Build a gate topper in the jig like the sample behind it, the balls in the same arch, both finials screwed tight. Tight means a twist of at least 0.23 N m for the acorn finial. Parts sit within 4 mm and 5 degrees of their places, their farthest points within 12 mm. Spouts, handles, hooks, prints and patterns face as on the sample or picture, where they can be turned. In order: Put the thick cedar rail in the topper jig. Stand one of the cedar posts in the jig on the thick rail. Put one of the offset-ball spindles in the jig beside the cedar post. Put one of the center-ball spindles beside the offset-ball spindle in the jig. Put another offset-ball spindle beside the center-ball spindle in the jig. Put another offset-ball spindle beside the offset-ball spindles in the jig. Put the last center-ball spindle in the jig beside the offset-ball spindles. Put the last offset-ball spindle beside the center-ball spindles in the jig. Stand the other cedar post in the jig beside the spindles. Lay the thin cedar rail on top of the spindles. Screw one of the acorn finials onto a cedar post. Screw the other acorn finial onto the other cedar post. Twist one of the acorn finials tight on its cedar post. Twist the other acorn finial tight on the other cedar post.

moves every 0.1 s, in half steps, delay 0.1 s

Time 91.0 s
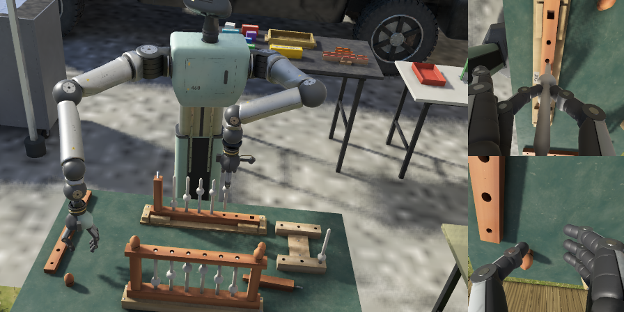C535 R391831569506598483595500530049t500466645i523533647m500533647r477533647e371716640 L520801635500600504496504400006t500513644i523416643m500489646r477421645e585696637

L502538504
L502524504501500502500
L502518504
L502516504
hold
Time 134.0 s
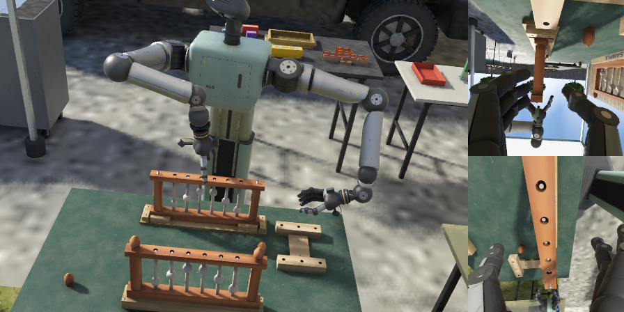C535 R497783635517599500504499600126t500427646i523597633m500573647r477595635e415688644 L596813627408538505495501400044t500532645i523470647m500470646r477470647e652714671

R497496503t500501500m500499500r500506495
R497480503500504500500t500506500m500495500
R490462502503510501500t500509500m500492500
R461454502503518503500t500510500m500490500
R428458501504526505500t500510499m500490499
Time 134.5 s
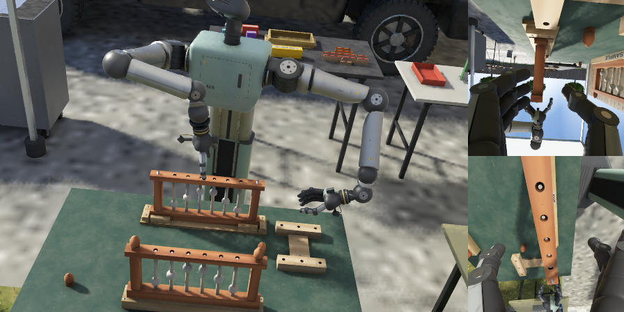C535 R493776635516599500511498599114t500433645i523601631m500565647r477602629e412684646 L596813627408538505495501400044t500532645i523470647m500470646r477470647e652714671

R406476500504528505500t500508499m500490499e432482549
R396496498504526505500t500507500m500490500
R394510498503524503500t500506500m500490500
R394516498503524503500t500506500m500489500
R394522498504524505500t500507500m500488500
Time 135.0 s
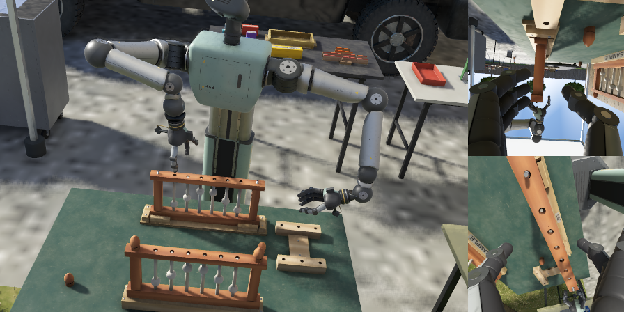C535 R467775634513599500535495594088t500444645i523601631m500549647r477602629e392685662 L596813627408538505495501400044t500532645i523470647m500470646r477470647e652714671

R396524498502522505500t500508500m500488500e444518557
R394524498502522505500t500509500m500488500e448516560
R394524498502522504500t500509500m500489500e453518562
R396524498502522504500t500509500m500495500
R394524498502522504500t500509500m500495500
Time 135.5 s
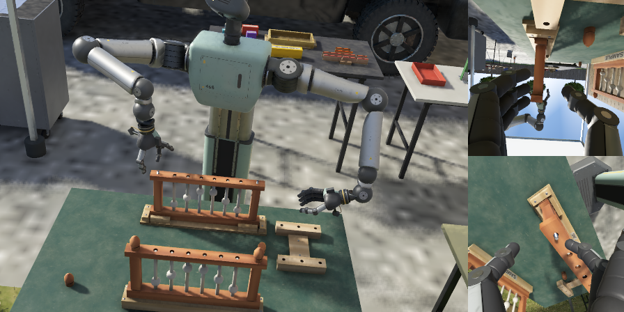C535 R439782633510599500554494584061t500455645i523601631m500533647r477602629e378691679 L596813627408538505495501400044t500532645i523470647m500470646r477470647e652714671

R397524499502520504500t500509500
R396524498500520504500t500509500m500497500
R396526498501522506500t500502500e480512544
R397524499502522505500t500508499i500500499m500486497r500498502
R394524498502522504500t500502500i500502498m500499500r500500501
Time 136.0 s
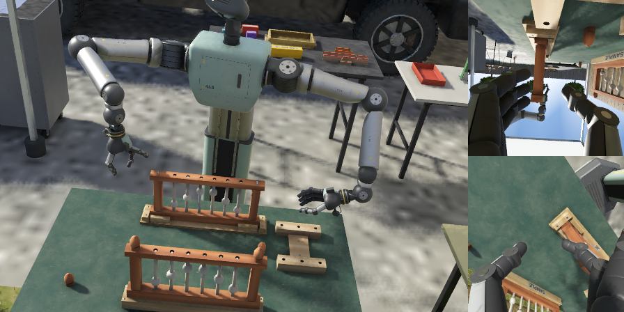C535 R411789633507600501570495572046t500464645i523600631m500527646r477602629e371696693 L596813627408538505495501400044t500532645i523470647m500470646r477470647e652714672

R396524498500522504500t500505499i500502498
R396524498500522504500t500503500i500503498m500506501
R397524499500522504500i500504496
R399524499500522504500i500503497e499504507
R398526497500522504500
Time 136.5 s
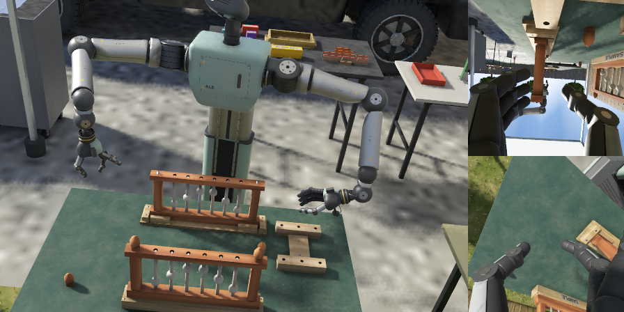C535 R382796632504600500583496556043t500469645i523602629m500529647r477602629e369700700 L595813627408538505495501400044t500532645i523470647m500470646r477470647e652714672

R398524497500520504500
R399528499502522504500
R401534498500522504500
R408546499500520504500
R419562499500516504500
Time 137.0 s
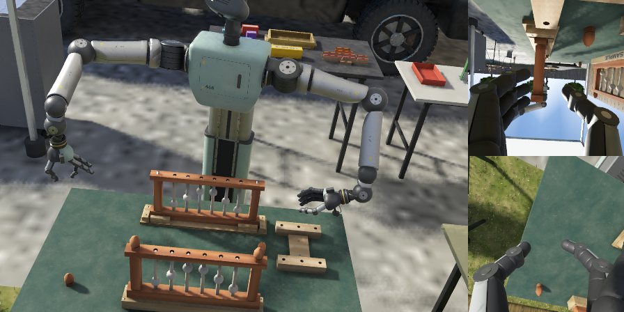C535 R355805631502600501593498538043t500469645i523603629m500529647r477602629e370703696 L595813627408538505495501400044t500532645i523470647m500470646r477470647e652714672

R436574498500512504500
R454588500499510503500
R477590502
R490574502498502501500
R498548501
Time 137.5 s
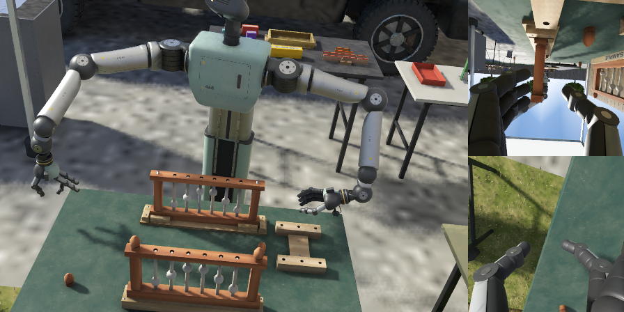C535 R344827631500600501595500531043t500469645i523603629m500529647r477602630e373714686 L595813627408538505495501400044t500532645i523470647m500470646r477470647e652714672

R501522502
hold
R502498504
hold
hold
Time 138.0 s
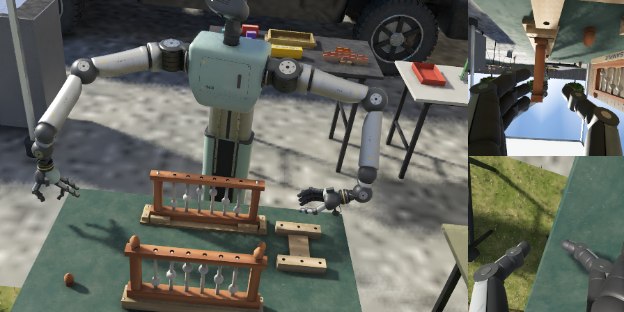C535 R344830631500600500595500531043t500469645i523603629m500529647r477602630e374716686 L595813627408538505495501400044t500532645i523470647m500470646r477470647e652714672

B499496506
B498489517
B497481530
B497474541
B496467552
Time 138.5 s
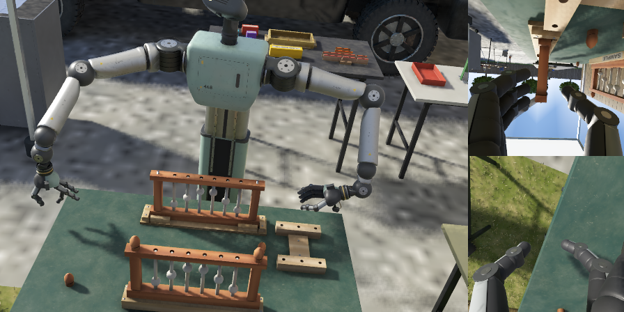C535 R346830620500600500592500539043t500469645i523603629m500529647r477602630e370716677 L597813636407538498503501400044t500532645i523470647m500470646r477470647e649714686

B495462561
B495458567
B495454573
B495453576
B495452578
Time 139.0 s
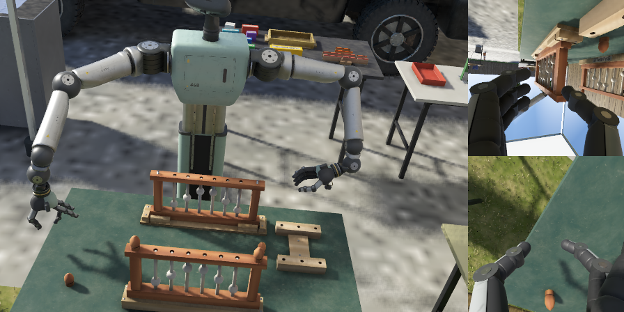C535 R355830586500600500579500561043t500469645i523603629m500529647r477602630e365716648 L594813666411538474528501404044t500532645i523470647m500470646r477470647e632714727

B495452576
B495454573
B496458568
B496461563
B496468553
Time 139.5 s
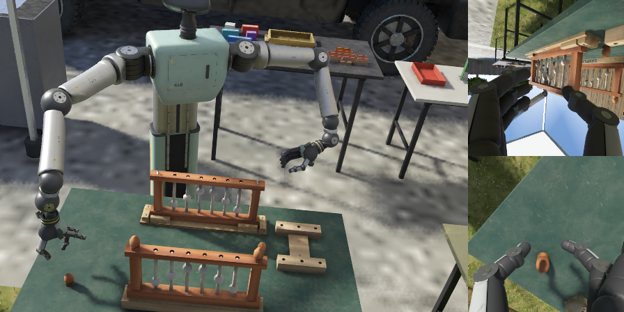C535 R374830555500600500560500580043t500469645i523603629m500529647r477602630e367716617 L583813695421538451553501415044t500532645i523470647m500470646r477470647e604714764

B496473544
B497480533
B498487520
B499495509
hold
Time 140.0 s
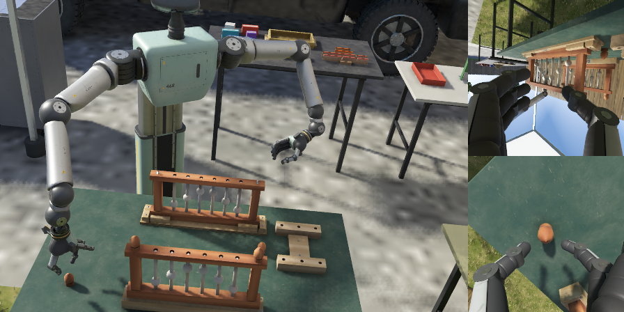C535 R384830544500600500551500586043t500469645i523603629m500529647r477602630e371716605 L576813705427538443562501421044t500532645i523470647m500470646r477470647e590714777

hold
hold
hold
hold
R499518498
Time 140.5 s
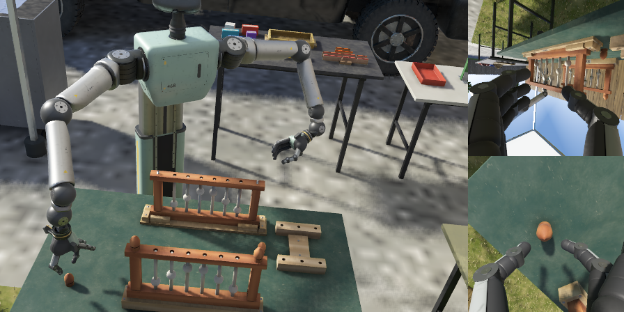C535 R384830544500600500552500586043t500469645i523603629m500529647r477602630e371716605 L577813706427538443562501421044t500532645i523470647m500470646r477470647e591714777

R503536497
R503550497
R501554497
R498546501497500499500
R499530503
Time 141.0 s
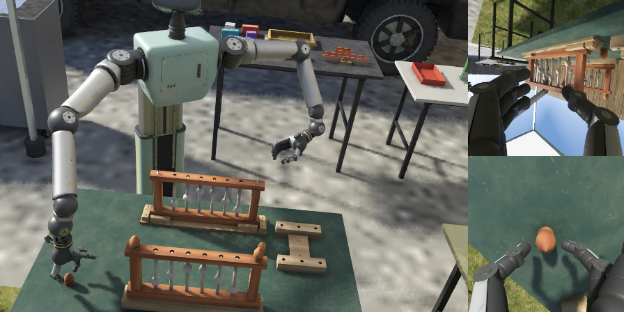C535 R385842543500600500551500586043t500469645i523603629m500529647r477602630e377725604 L577813705427538443562501421044t500532645i523470647m500470646r477470647e591714777

R499514503
hold
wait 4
R499498503
hold
R501498502
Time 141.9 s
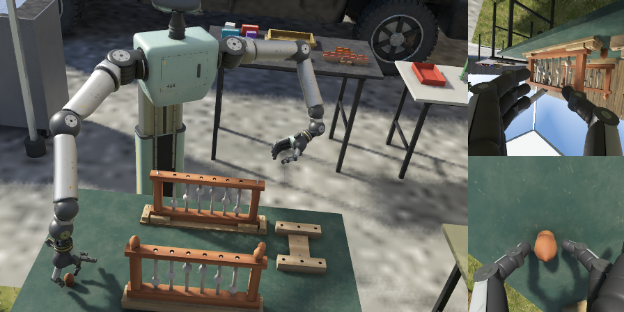C535 R385844543500600499551501586043t500469645i523603629m500529647r477602630e377726604 L577813706427538443562501421044t500532645i523470647m500470646r477470647e591714777

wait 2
Rt500502500m500498500
R499500503t500505500m500495500
hold
Rt500505500m500495500
Rt500505500m500495500
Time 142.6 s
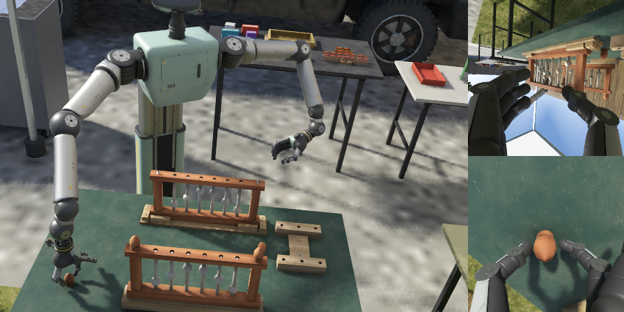C535 R385844543500600499551501586035t500473645i523603629m500525647r477602629e378726604 L577813706427538443562501421044t500532645i523470647m500470646r477470647e591714777

Rt500505500m500495500
Rt500505500m500495500
Rt500502499i500499501m500496499
Rt500507498i500496504m500489496r500497502
R498496501t500511496i500494505m500481493r500494505
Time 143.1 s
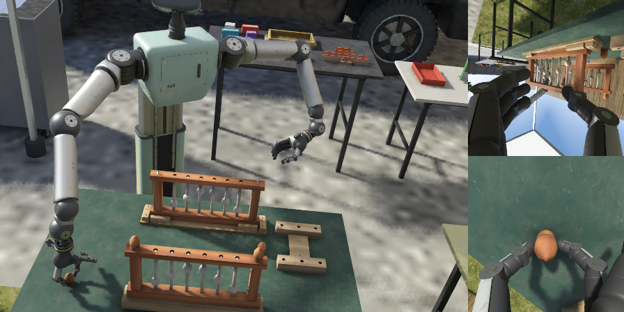C535 R385844543500600499551501586027t500476645i523602630m500521647r477601630e378726604 L577813706427538443562501421044t500532645i523470647m500470646r477470647e591714777

R498480501t500513496i500494505m500481493r500494505
R502460504500498500500t500513496i500494505m500481493r500494505
R511442510500490500500i500494505r500494505
R525432517500482500500i500493505r500493505
R548432529500468500500r500493504
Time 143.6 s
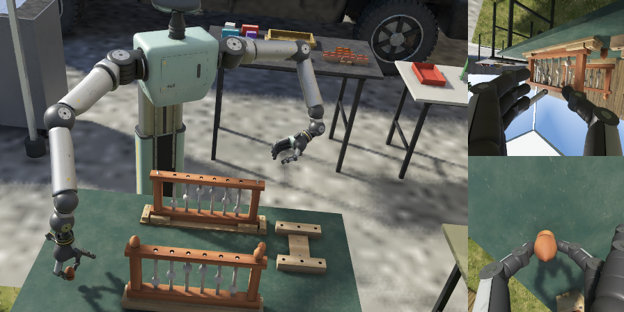C535 R388833545500600499545501589026t500477645i523592638m500520646r477592638e371718605 L577813705427538443562501421044t500532645i523470647m500470646r477470647e591714777

R567436538502454499500
R576436543502448499500i500496503r500495503e494452501
R576438543500448500500i500495503r500493504
R576440543500448500500i500497502r500493504
R573442542501448502500
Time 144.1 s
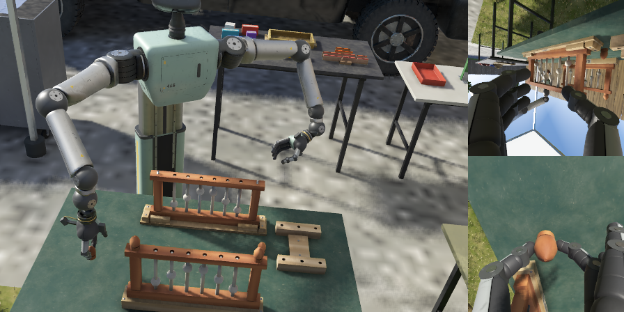C535 R407817556500600499501501600026t500477645i523586642m500520646r477582643e368706606 L577813706427538443562501421044t500532645i523470647m500470646r477470647e591714776

R576438543502446499500
R576438543502448499500
R576438543502448499500
R576440543500448500500e536460488
R576440543500448500500e536462488
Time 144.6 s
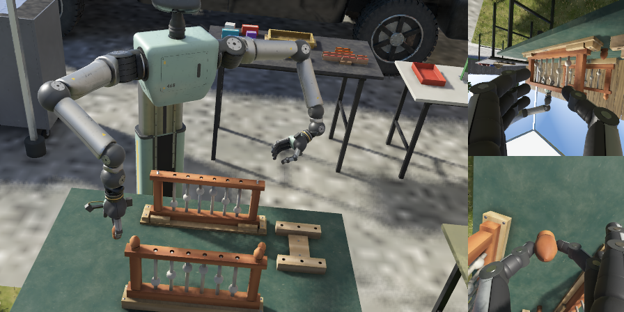C535 R428801566500600499454501589026t500477645i523586642m500520646r477580644e373697604 L577813706427538443562501421044t500532645i523470647m500470646r477470647e591714777

R577438545502446499500e541464489
R573440542502448499500
R573440542500448500500
R573440542500450500500
R565446539502454499500
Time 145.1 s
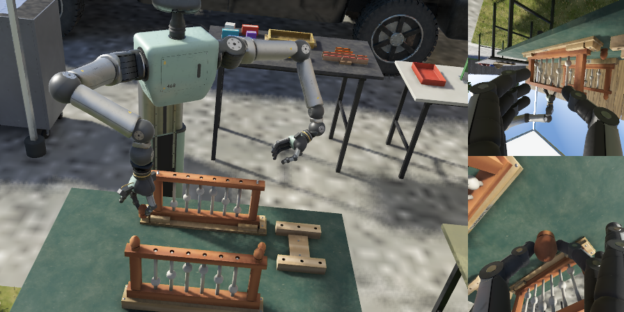C535 R449784578500600499417500556026t500477645i523586642m500520646r477580644e384688602 L577813706427538443562501421044t500532645i523470647m500470646r477470647e591714777

R550456530502464499500
R533470520500476500500
R516486511500488500500
R502496504
hold
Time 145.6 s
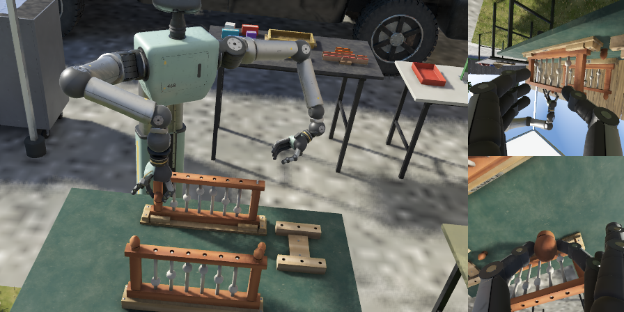C535 R458778582500600500407500538026t500477645i523586642m500520646r477580644e391683601 L577813706427538443562501421044t500532645i523470647m500470646r477470647e591714777

hold
hold
hold
B500502498
B499509491
B498518480
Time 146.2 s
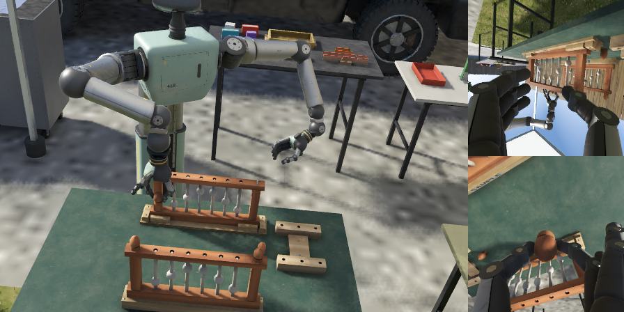C535 R457778583500600500408500539026t500477645i523586642m500520646r477580644e390684602 L578813705426538444561501421044t500532645i523470647m500470646r477470647e592714776

B498527469
B497536460
B497544452
B497550445
B497555439
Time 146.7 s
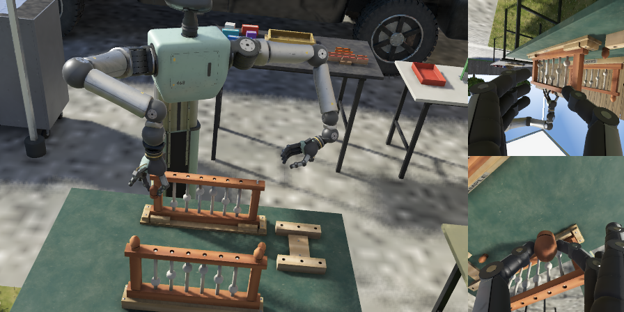C535 R452778595500600500415500553026t500477645i523586642m500520646r477580644e389684624 L590813696418538456547501412044t500532645i523470647m500470646r477470647e616714763

B497559434
B497563429
B497564428
B497563429
B497562430
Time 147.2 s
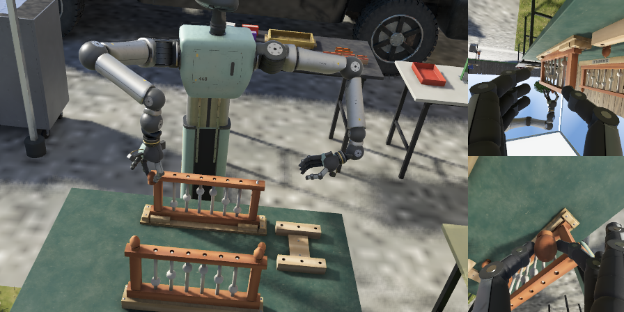C535 R447778615500600500432500573026t500477645i523586642m500520646r477580644e394684660 L608813677410538479523501403044t500532645i523470647m500470646r477470647e650714735

B497558435
B497554439
B497548445
B497541454
B497534462
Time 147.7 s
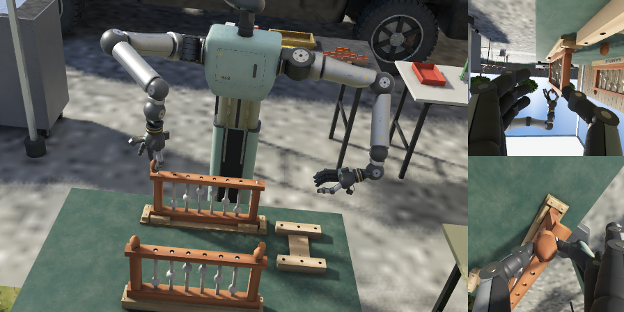C535 R448778632500600500450500586026t500477645i523586642m500520646r477580644e405684687 L618813657407538499501501400044t500532645i523470647m500470646r477470647e671714706

B498525471
B498516482
B499507492
hold
hold
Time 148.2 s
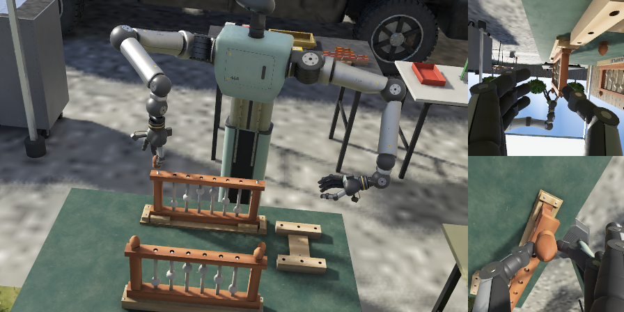C535 R448778637500600500455500589026t500477645i523586642m500520646r477580644e410684695 L619813652408538505495501400044t500532645i523470647m500470646r477470647e676714697

hold
hold
hold
R501500502500484500500
R499502503500464500500
